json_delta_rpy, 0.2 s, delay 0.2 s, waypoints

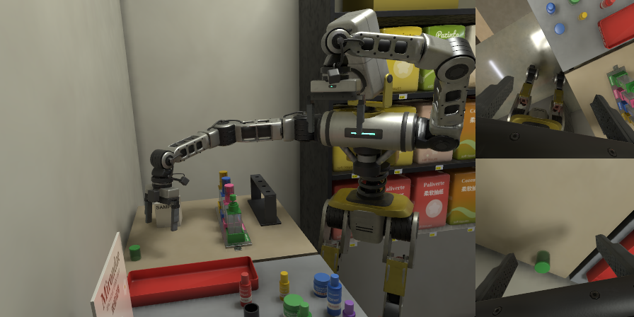R 509 -539 922, 17 -2 -99, 9 100 0, 110. L 404 -9 1237, 0 0 -100, 0 -100 0, 110. Base. Camera 1290 244 1395, -83 -51 -24, -51 86 -5

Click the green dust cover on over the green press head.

{"right": {"position": {"x": 50.8, "y": -40.4, "z": -29.8}, "rotation": {"roll": -2.0, "pitch": -22.8, "yaw": -14.3}}, "left": {"position": {"x": 0.0, "y": -0.3, "z": 0.0}}}
